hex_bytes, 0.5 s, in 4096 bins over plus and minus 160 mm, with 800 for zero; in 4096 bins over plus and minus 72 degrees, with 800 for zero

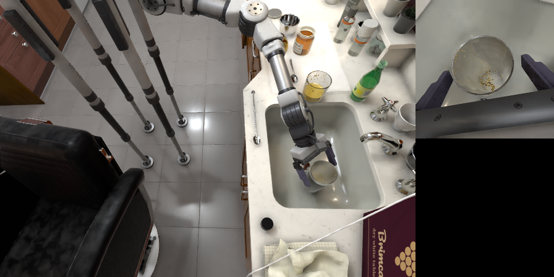R 303 744 253, 43 67 -60, -82 0 -58, 110. Camera 1565, -8 88 47, 100 9 0

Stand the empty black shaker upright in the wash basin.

A467FA3AB800800800000
